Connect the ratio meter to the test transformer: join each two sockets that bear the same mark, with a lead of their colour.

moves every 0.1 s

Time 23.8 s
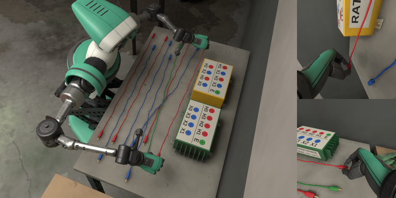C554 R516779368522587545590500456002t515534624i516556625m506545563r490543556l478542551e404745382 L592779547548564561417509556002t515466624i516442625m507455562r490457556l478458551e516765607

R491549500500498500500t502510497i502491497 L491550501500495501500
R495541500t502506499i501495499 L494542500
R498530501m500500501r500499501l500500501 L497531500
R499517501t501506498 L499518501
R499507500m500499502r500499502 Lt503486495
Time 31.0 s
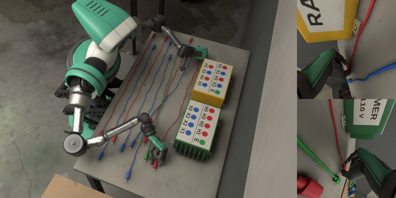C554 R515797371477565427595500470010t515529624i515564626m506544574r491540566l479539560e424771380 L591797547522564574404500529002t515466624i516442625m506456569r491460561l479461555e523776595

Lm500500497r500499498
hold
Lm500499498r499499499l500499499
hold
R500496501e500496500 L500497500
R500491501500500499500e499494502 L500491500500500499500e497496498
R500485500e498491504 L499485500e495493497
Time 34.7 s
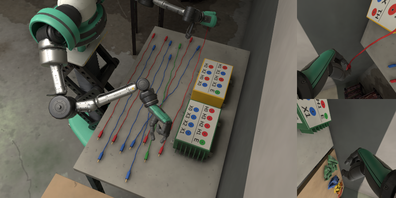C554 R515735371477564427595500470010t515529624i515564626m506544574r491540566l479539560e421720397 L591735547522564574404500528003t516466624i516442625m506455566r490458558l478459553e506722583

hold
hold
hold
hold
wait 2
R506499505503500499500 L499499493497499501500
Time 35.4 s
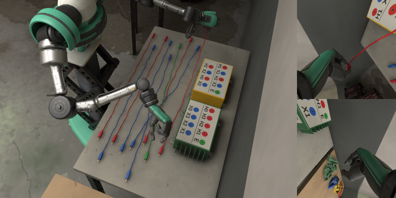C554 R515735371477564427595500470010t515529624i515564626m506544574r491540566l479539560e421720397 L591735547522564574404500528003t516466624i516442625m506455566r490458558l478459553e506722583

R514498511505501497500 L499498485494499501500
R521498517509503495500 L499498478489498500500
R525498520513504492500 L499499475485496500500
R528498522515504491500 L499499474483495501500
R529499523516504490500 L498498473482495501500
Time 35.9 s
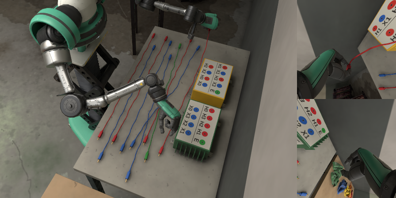C554 R524735378481577439594496466010t515529624i515564626m506544574r491540566l479539560e432723403 L590735537518576562403504524003t516466624i516442625m506455566r490458558l478459553e507723575

R529499524516505490500 L498499473481496500500
R528500524516505490500 L498500473481496500500
R529500523516504490500 L498501473481495500500
R529501523516504490500 L498501473481495501500
R529501523516504490500 L498502473481495501500
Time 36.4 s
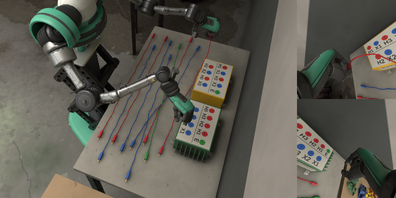C554 R542736393493595468589492455010t515529624i515564626m506544574r491540566l479539560e445725412 L589736520513594531401509512003t516466624i516442625m506455566r490458558l478459553e507726567

R528502523516504490500 L498503474481496500500
R528503523516505490500 L498504474481496500500
R528504523516505490500 L497505474482495500500
R528505523516505489500 L497507474482495501500
R528507522516504489500 L498508474481495500500
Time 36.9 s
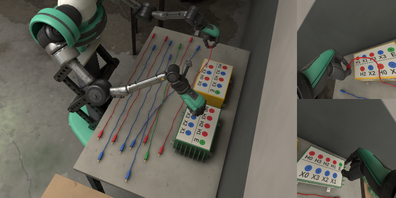C554 R558738406509600498583491445010t515529624i515564626m506544574r491540566l479539560e454725421 L588739504510599498401510500003t516466624i516442625m506455566r490458558l478459553e503731560

R527508522516504490500 L498510475481496500500t500493498
R527510523516505490500e508499510 L498511476481496500500
R527512523516505490500e506497503 L497514477481495501500e490510497
R526514521516505490500e504496500 L497516478481495501500e492509505
R525518520517504490500e503497501 L498519480481495500500e489510505
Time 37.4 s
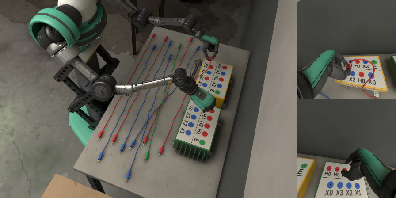C554 R573744419528593525577494436010t515529624i515564626m506544574r491540566l479539560e458725426 L586745490511593465401507489002t516466624i516442625m506455566r490458558l478459553e498736557

R523521519516504490500e502501505 L498522483481496500500e484513501
R519525516515505490500e501506510 L498524487482496500500t500492498i501508498m500500499e484513504
R514529512514505491500 L498525491483496500500i501507498e487510509
R508527507511503493500 L499523495487497500500t501493498i501506498e489508509
R504522503507502495500 L499519498491498500500
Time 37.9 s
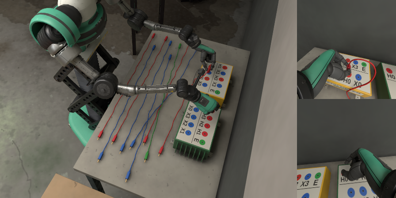C554 R583757427544578545572500430010t515529624i515564626m506544574r491540566l479539560e459726430 L586757483514579440402502480002t515466624i516441626m506455565r490458558l478459553e491742560

R501513501 L499512500
L499503500499499500500
hold
hold
hold
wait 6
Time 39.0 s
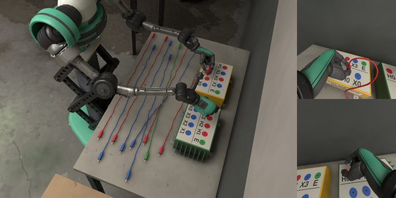C554 R584760428546576547571501429010t515529624i515564626m506544574r491540566l479539560e459728431 L586760483514577437402501479002t516465624i516441626m506455565r490458558l478459553e489743560

hold
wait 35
R499491500499500501500
R498481500496499502500
R495469497491498505500
R490463494487498507500e502487485
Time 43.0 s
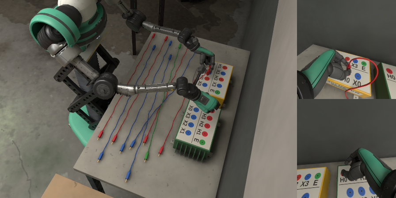C554 R582751427541582540572498431010t515529624i515564626m506544574r491540566l479539560e459726430 L586760483514577437402501479002t516465624i516441626m506455565r490458558l478459553e489743560

R483462490485497509500e499487480
R475467485484497510500
R468475481484497510500
R465482478484497510500
R463491477484497511500
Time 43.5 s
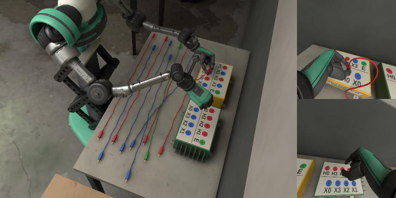C554 R566738417525596516576491436010t515529624i515564626m506544574r491540566l479539560e455722419 L586760483514577437402501479002t516465624i516441626m506455565r490458558l478459553e489743560

R462498477483496511500
R461505477483496510500
R462511478484497510500
R463516478484497511500
R465520479483497511500
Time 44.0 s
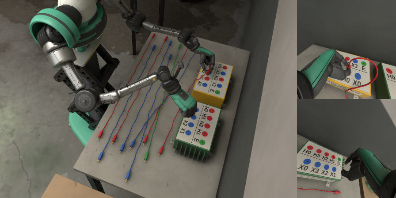C554 R546743404507599487581487443010t515529624i515564626m506544574r491540566l479539560e443723409 L586760483514577437402501479002t516465624i516441626m506455565r490458558l478459553e489743560

R467524481483497510500
R469528482484497510500e476500487
R471532484484497510500
R474535485484497510500
R478539488484497510500
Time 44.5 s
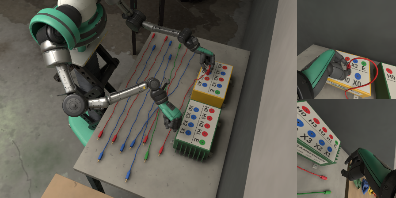C554 R530759394491590458587486452010t515529624i515564626m506544574r491540566l479539560e431725403 L586760483514577437402501479002t516465624i516441626m506455565r490458558l478459553e489743560

R481541490483497510500
R484544492483497510500
R487546494484497510500
R492545497484497509500
R495542499485497508500e510510514
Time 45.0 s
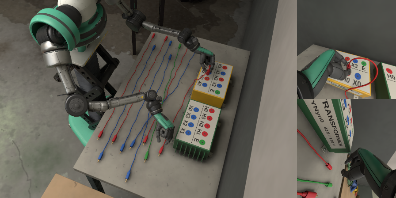C554 R523782390480571433591489461010t515529624i515564626m506544574r491540566l479539560e429730407 L586760483514577437402501479002t516465624i516441626m506455565r490458558l478459553e489743560

R497534500489498506500
R499524500494499504500
R499514501
R500504500499500500500
hold
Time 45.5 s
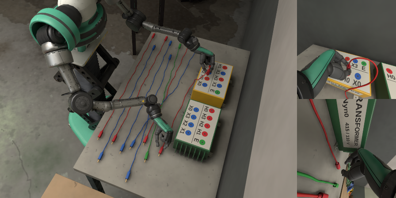C554 R523790389477564427592490463010t515529624i515564626m506544574r491540566l479539560e433733412 L586760483514577437402501479002t516465624i516441626m506455565r490458558l478459553e489743560

hold
R501504500500501500500
R502509499500502500500
R502512499500503500500
R502512500
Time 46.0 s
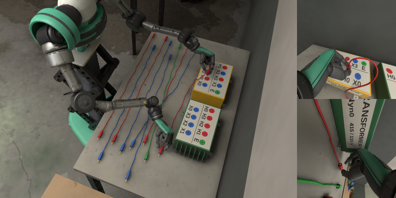C554 R523794389475564427591490460010t515529624i515564626m506544574r491540566l479539560e435734414 L586760483514577437402501479002t516465624i516441626m506455565r490458558l478459553e489743560

R501510500
R500507501
R500503500
R500501500
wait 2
Rt500504501i501494500
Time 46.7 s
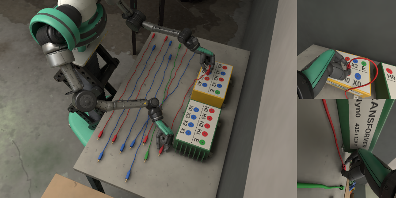C554 R524797389475564427591490460010t515529624i515564626m506544574r491540566l479539560e436735416 L586760483514577437402501479002t516465624i516441626m506455565r490458558l478459553e489743560

hold
Rt500505500i501493500
Rt500506500i500493500
Rt500503499i500497499
Rt501508498i501493497m500500499l500500499
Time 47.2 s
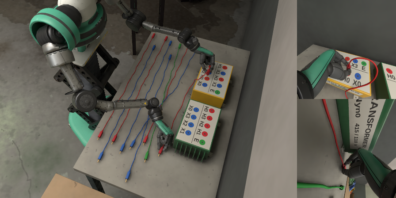C554 R524797389475564427591490460003t515533625i516558627m506544574r491540566l479539560e436735416 L586760483514577437402501479002t516465624i516441626m506455565r490458558l478459553e489743560

Rt501513496i502488495m500500497r500500497l500500497
Rt502516494i503485494l501500497
Rm500500497r500500497
Rt502516495i503484494m500500497r499500497l501501497
Rm500500497
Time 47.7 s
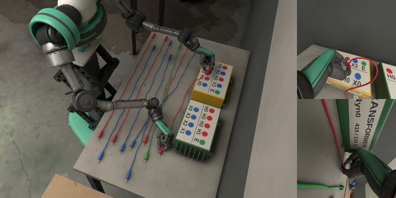C554 R524797389475564427591490460002t515534624i517557626m506544570r490540562l479539556e436735416 L586760483514577437402501479002t516465624i516441626m506455565r490458558l478459553e489743560

Rm500500497r500500497l500500498
Rm500500497r500501497l500500498
R499495501
R497487501m500500497r500501498l500501498
R495474502501501500500
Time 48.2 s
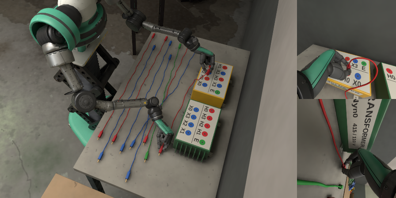C554 R523794389475564427591490460001t515535625i517557626m506544566r490541558l479540553e435735415 L586760483514577437402501479002t516465624i516441626m506455565r490458558l478459553e489743560

R493461504m500500497r500501498l500501498
R493452504504501497500e488487480
R495450504509502494500e486485478 L500499500
R498449504514502492500t503515495m500501499r499501499l500501500e488485481
R501451505516503491500e491487485
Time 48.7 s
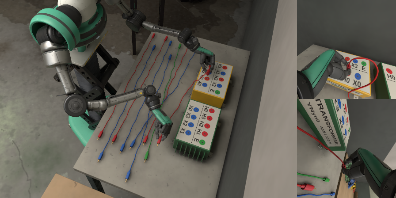C554 R520771392479574437589488457002t515534625i517557626m506544563r490542556l478541551e428728405 L586760483514577437402501479002t516465624i516441626m506455565r490458558l478459553e489743560

R506453506516503490500
R510456508517503490500
R516458510517503490500
R522462513516503490500
R527468515516503490500
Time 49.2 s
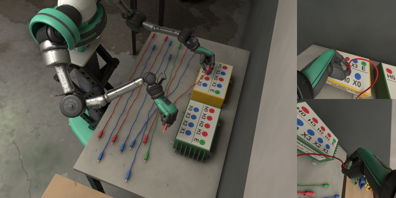C554 R527749398492592462585486448002t515534625i517557626m506545563r490543556l478542551e430724403 L586760483514577437402501479002t516465624i516441626m506455565r490458558l478459553e489743560

R531474516516503490500
R534480517517502490500
R536486518517502490500
R538492519516503490500
R538497519516503490500
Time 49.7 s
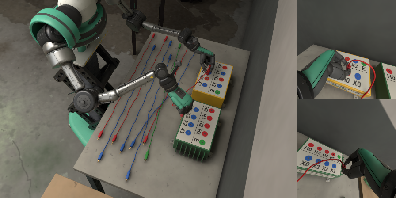C554 R546740408508599492580489441002t515534625i517557626m506545563r490543556l478542551e444724410 L586760483514577437402501479002t516465624i516441626m506455565r490458558l478459553e489743560

R538500519516502489500
R538504519516503489500e517500516
R538509519516503489500
R537513518516503489500
R535517518516503489500
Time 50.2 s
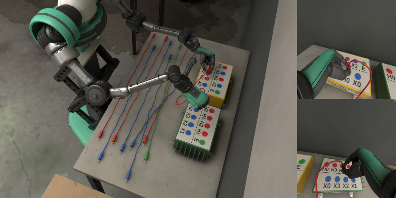C554 R567743419526594520575493434002t515534625i517557626m506545563r490543556l478542551e454725420 L586760483514577437402501479002t516465624i516441626m506455565r490458558l478459553e489743560

R534521517516503489500
R530526515516503489500
R525530513515503490500
R517531509512502492500
R510527505508502494500
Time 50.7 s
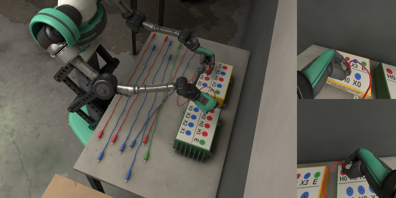C554 R583756428542580543572500430002t515534625i517557626m506545563r490543556l478542551e459726430 L586760483514577437402501479002t516465624i516441626m506455565r490458558l478459553e489743560

R504519501504501496500
R500509500
hold
hold
hold
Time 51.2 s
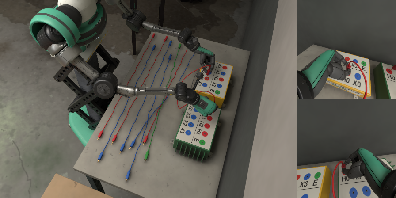C554 R584760428546576546571500430002t515534625i517557626m506545563r490543556l478542551e459728431 L586760483514577437402501479002t516465624i516441626m506455565r490458558l478459553e489743560

R500500500
hold
hold
Rt503516495r500501500
hold
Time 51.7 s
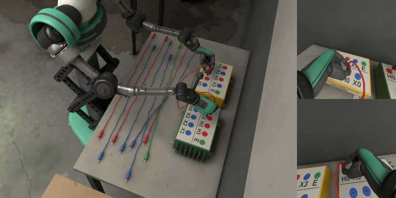C554 R584760428546576546571500430002t515534625i517557626m506545563r490543556l478542551e459727431 L586760483514577437402501479002t516465624i516441626m506455565r490458558l478459553e489743560

R500501500 L500502499
R500504500498500501500 L501506499
R501507500 L501509499
R501508500498500501500 L501510500
R500508500 L500509500
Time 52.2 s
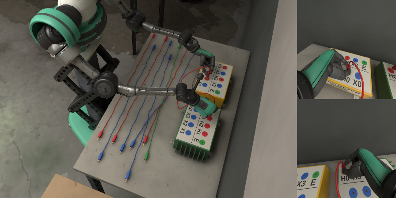C554 R584763428545578544571499430002t516534625i517557626m506545563r490543556l478542551e460727432 L586764482514577437402501479002t516465624i516441626m506455565r490458558l478459553e489743560

R500506500 L500508500
R500506500 L500507500
R500504500 L500505500
R500504500 L499505500t501493498i501507498
R500504500500501500500 L500504500t500491498i501508498r500499499l501500499
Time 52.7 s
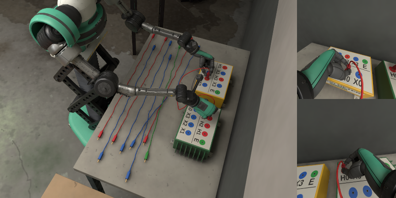C554 R584765428545578544571498430002t516534625i517557626m506545563r490543556l478542551e460727433 L586766482515576437402501479002t516465624i516441625m506455565r490458558l478459553e488744560

Lt500490497i501510497m500500499
Lt500489496i501511496m500500498r500499498
Rt502515495i501486495 Lt500487496i502514496l500500499
Rt501507498i500493498 Lt501486495
R500504500t500499500i501500500 Li502514495
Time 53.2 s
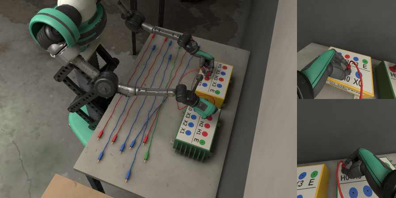C554 R584765428546578543570498429002t517534625i516558626m506545563r490543556l478542551e460727433 L586766482515576437402501479001t516465624i516441626m506455563r490457556l478459551e488744560

Ri501501500
R500503501t500498500i501501500
Rt500498500i500502500
Rt500497500i500503500
Rt499496500i498505500m500499505r500500503l500500502
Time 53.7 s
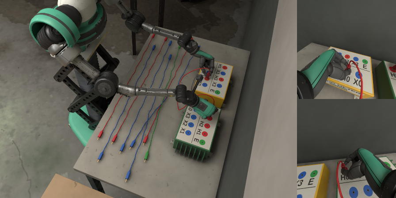C554 R584766428545578543570499429007t517531625i517560626m506545563r490543556l478542551e460727433 L587766482515576437402501479001t516465624i516442626m506455563r490457556l478459551e488744560

Rt499498500m500499506r500498506l501498505
Rr500499504l500498503
Ri499500499r500498505l501498505
Rm500500502r500499504
Rm500500502r500498503l501499503
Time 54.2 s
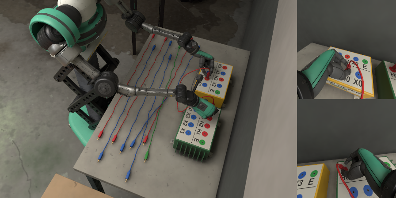C554 R584766428545578543570498429011t516529625i515564625m506544569r490541563l478539558e460727433 L587766482515576437402501479001t516465624i516442626m506455563r490457556l478459551e488744560

Rm500500502r500500502l500500502
R501500499t499500499m500500502r500500502
Rm500500502 Lt500486495
Rm500500502
Rm500500502
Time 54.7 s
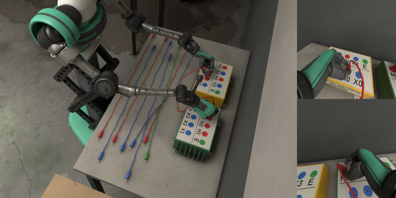C554 R584766428545578543570498429011t515528624i515564625m507544572r490540566l478539560e460727433 L587766482515576437402501479001t516465624i516442626m506455563r490457556l478459551e488744560

Rm500500502
hold
R501498503500501501500m500500501
R501497505501503502500
R501496506501504502500
R501497506501504501500
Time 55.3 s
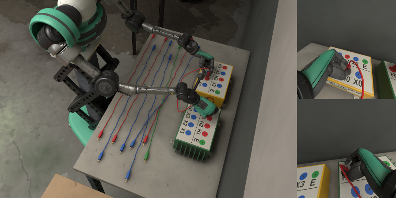C554 R584765429545579542568501427011t515528624i515564625m507544574r490540566l478539560e461727434 L587766482515576437402501479001t516465624i516442626m506455563r490457556l478459551e488744560

R501498504
Rt500501500
hold
hold
hold
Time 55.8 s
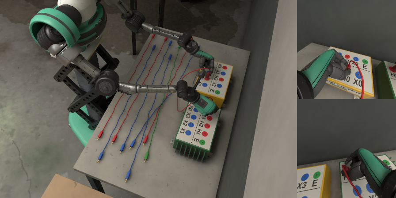C554 R585765430546578542567501425010t515529624i515564625m507544574r490540566l478539560e461727435 L587766482515576437402501479001t516465624i516442626m506455563r490457556l478459551e488744560

Rt500504500i500496500
hold
Ri500496500
Rt500503500i500496500 Lt499487495
Rt500503500i500496500
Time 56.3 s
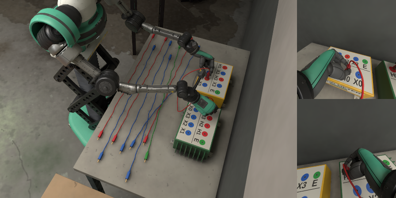C554 R585765430546578542567501425005t515533624i516560625m507544574r490540566l478539560e461727435 L587766482515576437402501479001t516465624i516442626m506455563r490457556l478459551e488744560

Rt500502499i500497499
Rt501508498i502491497m500500499r500500498l501500499
Rt501514496i502486495m500500497r500500497l501500497
Rt501515496i502485495
Rm500500497r500500497l501500497
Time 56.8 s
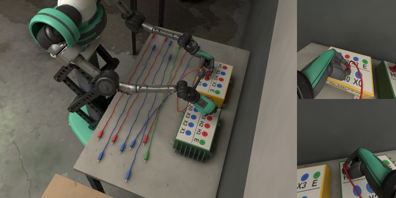C554 R585765430546578542567501425002t515534624i516558625m507544571r490540564l479539557e461727435 L587766482515576437402501479001t515465623i516442625m506455563r490457556l478459551e488744560

Rm500500497r500500497
Rm500500497l501500498
Rm500500497r500500497l500500498
hold
Rm500500497r500501497l500500498
R500501501
Rm500500497r500501498l500501498
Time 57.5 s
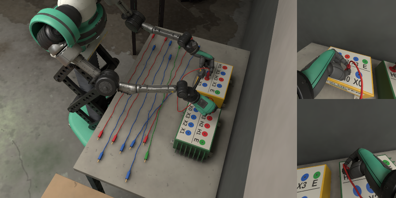C554 R585765430546578542567501425002t514534624i516558625m507544566r490541558l479540553e461728435 L586766482515576437402501479001t515465623i516442625m506455563r490457556l478459551e488744560

hold
R500500500500500501500
Rt502515496m500501498r500501499l500501499
R501501500t503519494i504482493m500501499 Lt501482494i503518493
R501503498t505531486i506470485m500500501l500501500 L500505500t503471487i506529486m500500501r500500501l500500501
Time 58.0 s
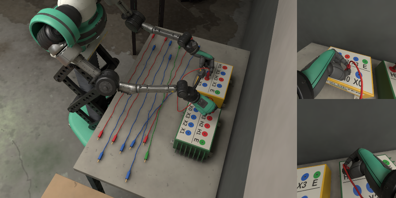C554 R585765430545579542567501425002t514535624i517558626m507545563r490542556l478541551e461727435 L586766482515576437402501479001t515465623i516442625m506455563r490457556l478459551e488744560

R501505497t506539479i508462477m500500501r499501500 L500507500t505462480i508537478
R501507496t506539478i506461476 L499510500i508538477l500499500
R500511497m500500499 L500511500m500500499r500500499
R499514498r500501499 L499513500
R500514500 L499515500
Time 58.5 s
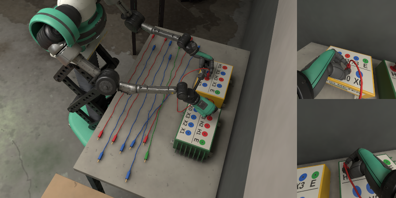C554 R585767430546578542567501425000t515537624i516558626m507545563r490543556l478542551e461727435 L586768482515576437402502479000t516463623i516442626m507455563r490457556l478458551e488744560

R499517500 L499517499
R499518499 L500519499
R499518499
hold
hold
